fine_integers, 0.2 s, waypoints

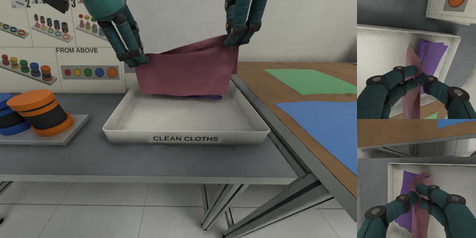R 483 -109 166, 43 -17 -89, -90 -9 -42, 0, tips 0 -6 144, 12 7 146, -12 6 145. L 483 85 128, 43 -18 -89, 91 9 42, 0, tips 0 7 144, 12 -6 145, -12 -4 146. Base. Head 0 40. Camera 190 0 196, 77 0 -64, 0 -100 0
48317,-10923,16565,-20954,19880,-6535,0,0,-607,14374,1152,673,14619,-1151,619,14500,48269,8548,12812,18515,19461,2361,0,0,718,14373,1152,-638,14513,-1151,-437,14596,0,0,0,10,6993

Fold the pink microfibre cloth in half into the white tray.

48117,-11123,16165,-21103,19894,-6848,0,0,479,13851,1151,-398,14181,-1152,-14,14241,48069,8347,12012,18342,19397,2103,0,0,-363,13861,1151,106,14192,-1151,562,14141,1,-16,0,65,6970
